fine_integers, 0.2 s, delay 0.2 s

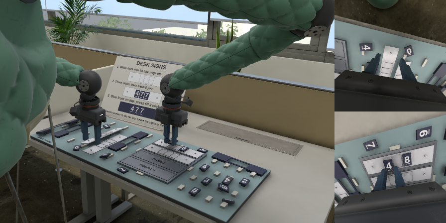R 619 -361 53, 0 0 -100, -50 -87 0, 21. L 570 -80 62, 1 0 -100, 51 86 0, 53. Camera -483 -436 560, 94 8 -34, 9 -100 3
61904,-36081,5304,30331,-8159,-24,2095,56959,-8018,6168,8216,30256,-21,5295

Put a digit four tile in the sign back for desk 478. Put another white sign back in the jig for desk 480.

61907,-36036,4062,30334,-8153,-25,1512,56908,-8083,2634,8225,30294,-19,5295
